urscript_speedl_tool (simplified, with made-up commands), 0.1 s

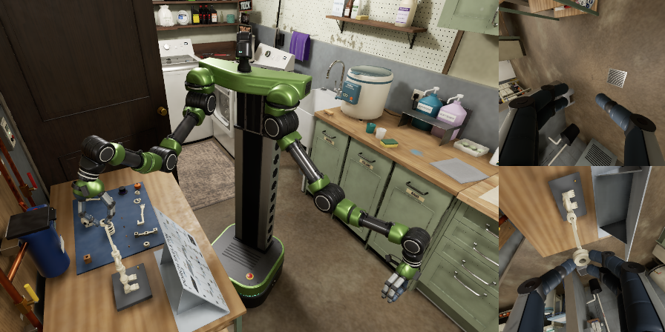R -472 681 685, 27 91 -31, 93 -16 34, 16, tips 0 -17 145, 12 18 147, -12 13 146. L 538 966 603, -46 78 -43, 73 60 32, 40, tips 0 29 146, 12 -28 147, -12 -28 147. Base. Camera 1069, 1 55 83, 100 -2 0

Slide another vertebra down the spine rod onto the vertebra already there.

right: speedl(in_tool([0.009, -0.005, 0.020, 0.00, 0.00, 0.00]), a=5)
right: rq_move(253)
right: set_thumb([0.000, 0.000, 0.000])
right: set_index([0.000, 0.000, 0.000])
right: set_middle([0.000, 0.000, 0.000])
left: speedl(in_tool([0.000, 0.000, 0.000, 0.00, 0.00, 0.00]), a=5)
left: rq_move(174)
left: set_thumb([0.000, 0.000, 0.000])
left: set_index([0.000, 0.000, 0.000])
left: set_middle([0.000, 0.000, 0.000])
set_base([0.000, 0.000, 0.00])
